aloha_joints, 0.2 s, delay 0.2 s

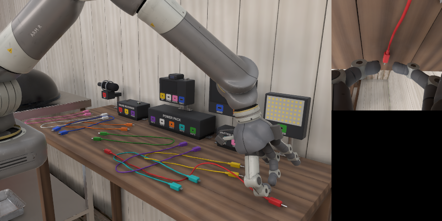R joints 58 41 13 89 -40 40 -41, 490 -549 41, 10 -34 -94, 99 8 8, 21, tips 0 -24 158, 30 122 160, 0 21 160, -30 124 157. Torso joints 719. Base. Camera -116 -783 392, 70 67 -25, 69 -72 0
[1.008, 0.720, 0.224, 1.562, -0.704, 0.695, -0.715, 0.14, 0.000, -0.024, 0.158, 0.030, 0.122, 0.160, 0.000, 0.021, 0.160, -0.030, 0.124, 0.157, 0.719, 0.000, 0.000, 0.000]

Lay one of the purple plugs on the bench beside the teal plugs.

[1.010, 0.713, 0.229, 1.550, -0.701, 0.717, -0.732, 0.14, 0.000, -0.024, 0.158, 0.030, 0.124, 0.157, 0.000, 0.021, 0.160, -0.030, 0.125, 0.157, 0.719, 0.000, 0.000, 0.000]
